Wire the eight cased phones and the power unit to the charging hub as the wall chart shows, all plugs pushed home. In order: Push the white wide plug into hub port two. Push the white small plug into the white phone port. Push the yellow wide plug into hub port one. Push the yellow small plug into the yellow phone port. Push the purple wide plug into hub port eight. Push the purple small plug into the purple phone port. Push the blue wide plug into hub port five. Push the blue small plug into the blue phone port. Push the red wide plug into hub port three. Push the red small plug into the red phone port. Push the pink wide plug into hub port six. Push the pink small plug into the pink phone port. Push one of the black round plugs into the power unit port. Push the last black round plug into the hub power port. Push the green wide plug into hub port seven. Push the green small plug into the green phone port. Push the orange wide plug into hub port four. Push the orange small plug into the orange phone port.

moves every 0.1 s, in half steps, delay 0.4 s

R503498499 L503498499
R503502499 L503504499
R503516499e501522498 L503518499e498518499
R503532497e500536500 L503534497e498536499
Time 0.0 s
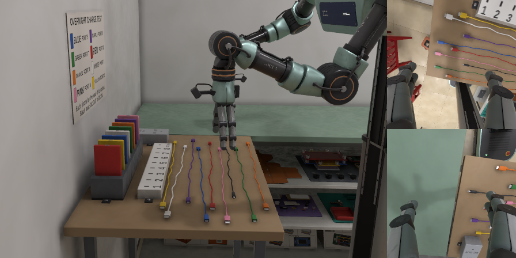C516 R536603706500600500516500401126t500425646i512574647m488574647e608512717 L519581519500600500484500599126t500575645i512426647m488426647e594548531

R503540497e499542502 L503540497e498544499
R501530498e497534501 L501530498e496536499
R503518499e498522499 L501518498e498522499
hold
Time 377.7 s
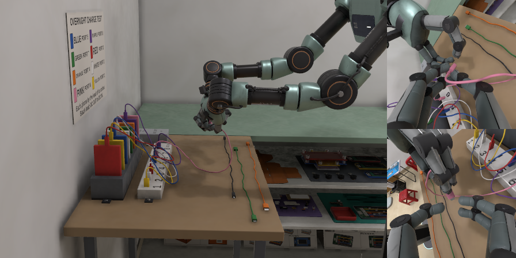C516 R517600605499570429412534534022t500480630i512520630m488519630e597546647 L514595596489560579556569455000t500506644i512489647m488501644e599553542

hold
hold
hold
hold
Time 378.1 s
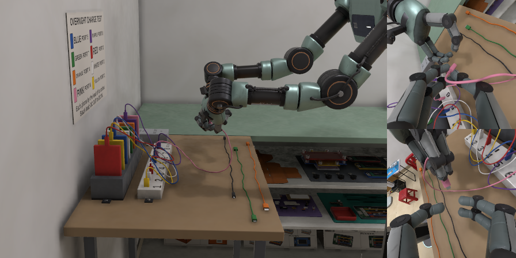C516 R518602609499570429412534534022t500480630i512520630m488519630e597547650 L514595596489560579556569454000t500506644i512489647m488501644e599553542

hold
B502500496
B508499485
B516498469
B523497454
B529497443
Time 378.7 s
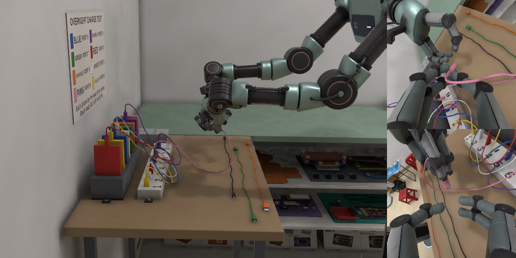C516 R518601609499570429412534534022t500480630i512520630m488519630e597546650 L514595596489560579556569454000t500506644i512489647m488501644e599553542

R498502506 B533496436
B535495430
B534495432
B532495436
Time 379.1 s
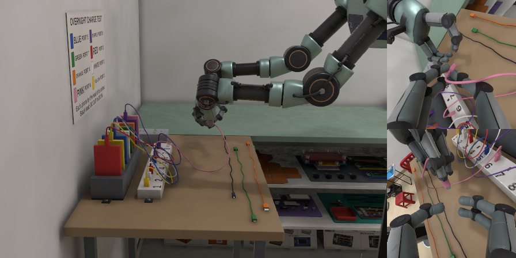C516 R513601626492570429416534543022t500480630i512520630m488519630e596546656 L508594613498560580551570449000t500506644i512489647m488501644e589553548

B527496447
B520497459
B513499473
hold
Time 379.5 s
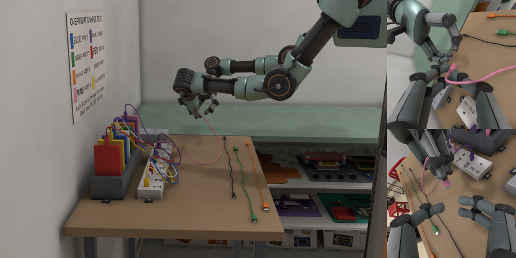C516 R508602660477570432427534560022t500480630i512520630m488519630e596546672 L500595648514560578539569440000t500506644i512489647m488501644e568553568

hold
hold
hold
hold
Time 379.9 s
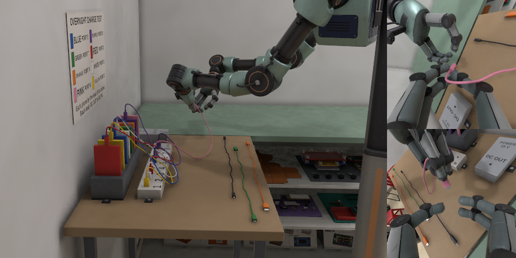C516 R509602679470570435434534567022t500480630i512520630m488519630e599547682 L500595668523561576532569435000t500506644i512489647m488501644e557554582

hold
hold
hold
hold
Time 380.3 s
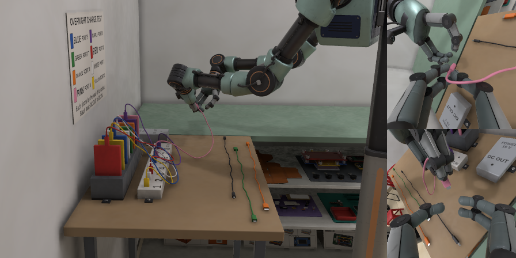C516 R510601677470570435434534567022t500480630i512520630m488519630e599547682 L500594666522560577532570436000t500506644i512489647m488501644e556553582

R511498500504496506500 L492490486495496502500
R518502505508490512500 L480484475490492505500
R526506510511484517500 L465478463484486507500
R532506512515480523500 L456472453479482509500
